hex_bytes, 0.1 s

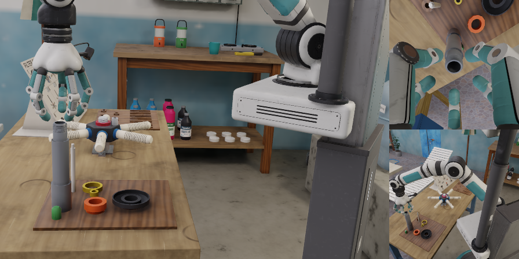R -280 249 973, 0 100 0, 14 0 -99, 59, tips 0 -37 147, 36 -12 147, 22 30 147, -22 31 147, -36 -12 146. Base. Camera 482, 2 27 96, 100 -6 0

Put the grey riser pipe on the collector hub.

80380085A8008008009F5800800800800800800800800800800800800800800800800800800
